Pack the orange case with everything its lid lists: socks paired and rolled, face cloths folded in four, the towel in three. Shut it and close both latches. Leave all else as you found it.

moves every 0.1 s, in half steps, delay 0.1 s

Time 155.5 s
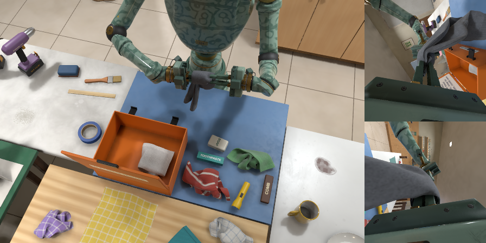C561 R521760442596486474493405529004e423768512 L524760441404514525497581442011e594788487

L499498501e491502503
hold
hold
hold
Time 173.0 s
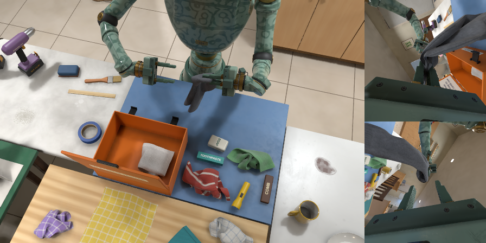C561 R488764451596492474513430571050e410768533 L517761443404514525496581442009e588790489

hold
hold
hold
hold
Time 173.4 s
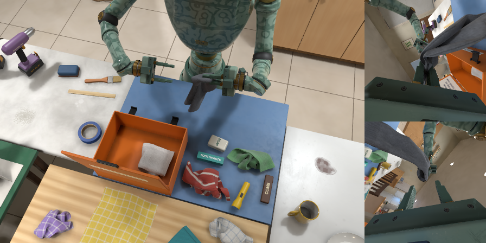C561 R487764451596493474516436575050e411769534 L517761443404514525496581442009e588790489

hold
R501498501459502511510
R501498501419504521520e537540507
R500500500406506525500
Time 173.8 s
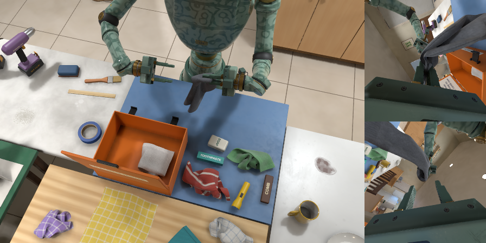C561 R487764451596493474518447583052e412770534 L517761443404514525496581442009e588790489

R500500500406508525510
R500500500407508523500
R501500501409508525506e541532503
R503498500407508526500
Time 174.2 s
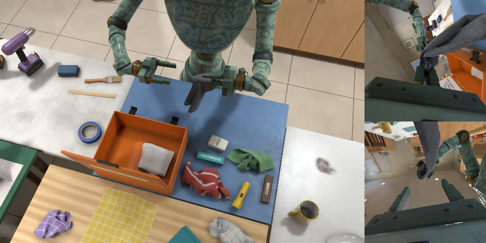C561 R487764451596493474527519595080e420779536 L517761443404514525496581442009e588790489

R503498500404506526507
R500500500406506525500
R500500500406506525507e545526496
R501498501406506525500
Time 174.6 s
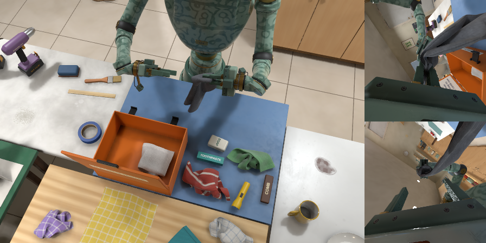C561 R487765451596493474521581555093e430785536 L517761443404514525496581442009e588789489

R501498501413506524500
R501498501447504514500
hold
R500500500499500501500
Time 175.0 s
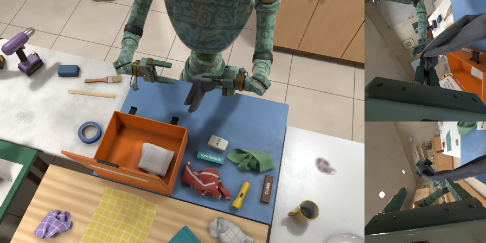C561 R487764451596493474507600499100e437789535 L517761443404514525496581442009e588790489

hold
hold
hold
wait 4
L501498501513500499500
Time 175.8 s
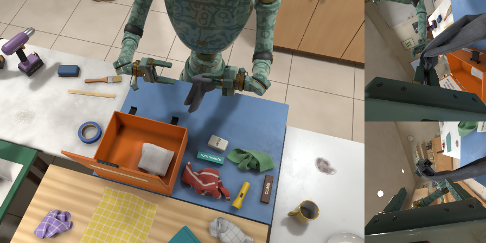C561 R487765451596493474507600498100e437789534 L517761443404514525496581442009e588790489

L501498501527498497500
L500498500531496495500
L500498500533496497500e503500503
L500498503531498498500
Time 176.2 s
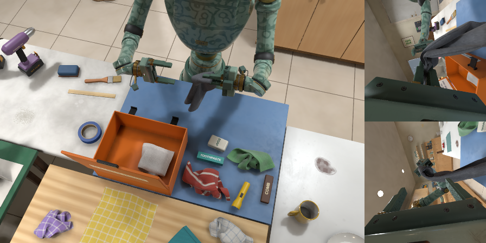C561 R487765451596493474507600498100e437789534 L517761443404512526499590456009e590789489

L500498503531498498500
L500498500533496497500
L500498500533496497500
L500498500530498497500
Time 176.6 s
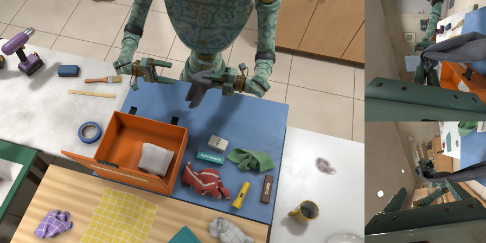C561 R487765451596493474507600498100e437789535 L517761443404507526501598479009e592790490

L500498500528498498500
L500498500518498499500
L501498501
hold
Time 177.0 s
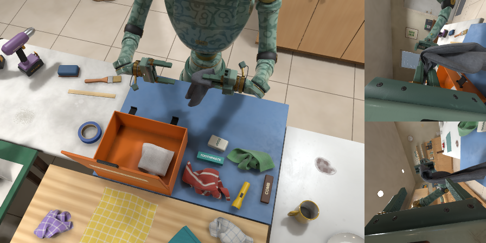C561 R487765451596493474507600498100e437789535 L517761443403503525503600499009e593790490

hold
hold
L500500500524500494500
L500498500547498486500
L501498501554498485500e520494495
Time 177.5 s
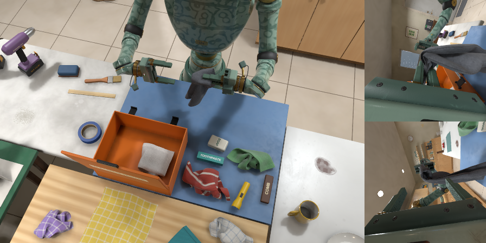C561 R487765451596493474507600498100e437789535 L517761443403503526505600506009e594789490

L501498501556498486500
L499500501556498486500
L500500500553498486500
L500500500554498485500
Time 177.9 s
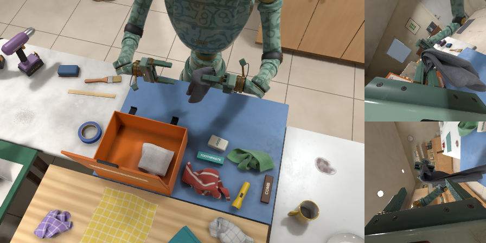C561 R487764451596493474507600498100e437789535 L517761443403504525515587547009e599788489

L500498500554498485500
L501498501554498485500
L501500501556498486500
L501500501554498488500
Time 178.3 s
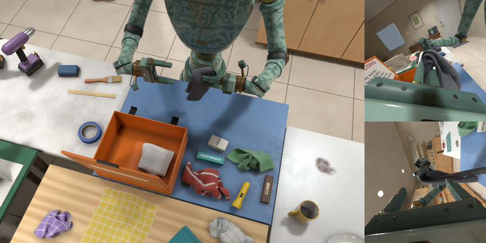C561 R487765451596493474507600498100e437789535 L517761443403504525523558578009e605785487

L500498500553498486500
L499498501554498485500
L500498500554498485500
L501500501556498486500e516490494
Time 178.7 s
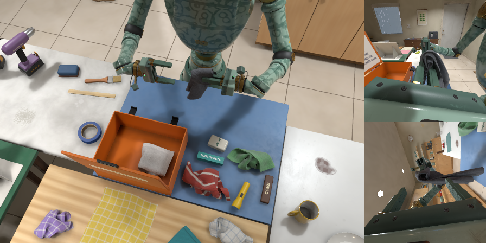C561 R487765451596493474507600498100e437789535 L517761443403504525526519595009e610782485

L501500501551498488500
L501498501530500491500
L500498500
L500500500
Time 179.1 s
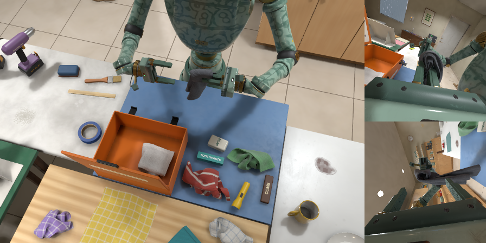C561 R487764451596493474507600498100e437789535 L517761443403504526525483595009e614780483

L499500501501500501500
hold
hold
hold
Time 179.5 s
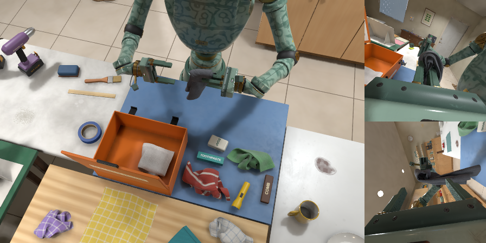C561 R487764451596493474507600498100e437789535 L517761443403503526525483595009e613780483

hold
hold
hold
hold
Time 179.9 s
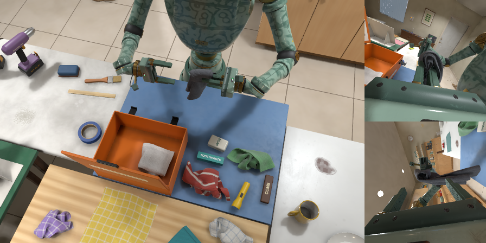C561 R487765451596493474507600498100e437789535 L517761443403503526525483595009e613780483

hold
hold
hold
hold
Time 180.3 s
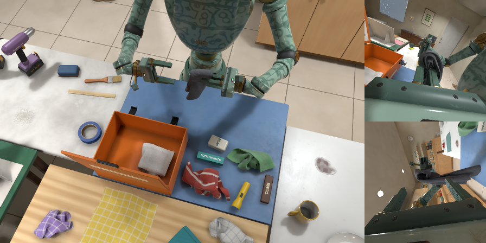C561 R487765451596493474507600498100e437789535 L517761443403503526525483595009e613780483

hold
hold
L501500501510498493500
L501500501522498488500
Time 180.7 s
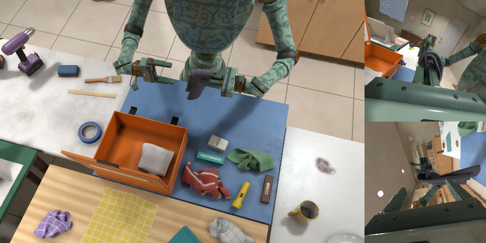C561 R487765451596493474507600498100e437789535 L517761443403503526525483595009e613780483

L500500500527498488500
L500500500527498488500
L501500501526498487500
L501500501526498487500
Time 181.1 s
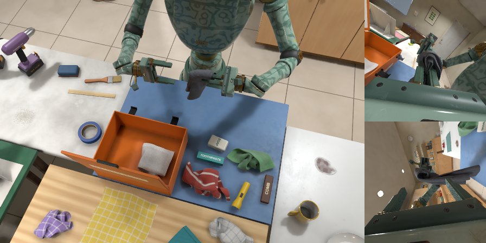C561 R487765451596493474507600498100e437789535 L517761443403508525521464591009e616777481

L501500501526498487500
L500500500526498490500
L500500500529496490500
L500500500532496490500
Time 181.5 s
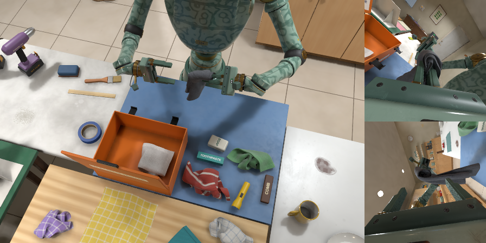C561 R487764451596493474507600498100e437789535 L517761443404512525515445582009e619773479

L501498501533496491500
L501500501533496491500
L499500501533496491500
L500500500531496493500
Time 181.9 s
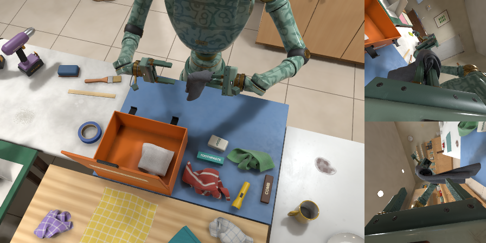C561 R487765451596493474507600498100e437789535 L517761443404513525508425566009e621771477

L500498500531496493500
L500498500533496491500
L501500501533496491500
L501500501533496491500
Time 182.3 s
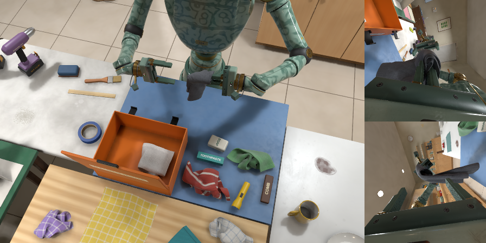C561 R487764451596493474507600498100e437789535 L517761443404512525501411546009e623768476

L500498503531496493500
L499498501531496493500
L500498500533496491500
L500500500533496491500
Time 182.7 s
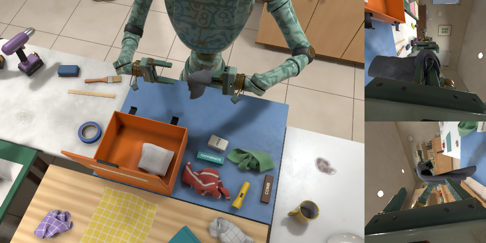C561 R487764451596493474507600498100e437789535 L517761443404512525494403522009e625766475

L500500500533496491500
L501500501533496491500
L501498501533496491500
L500498503533496491500
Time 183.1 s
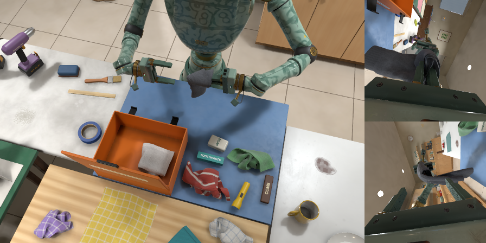C561 R487765451596493474507600498100e437789535 L517761443404512525486401497009e626763474

L500498500531496493500
L500500500531496493500
L500500500533496491500
L501500501533496491500
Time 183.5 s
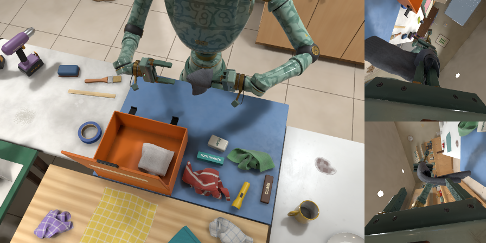C561 R487765451596493474507600498100e437789535 L517761443404512526481406472009e627761473

L501498501533496491500
L499498501530496491500
L500498500517498495500
hold
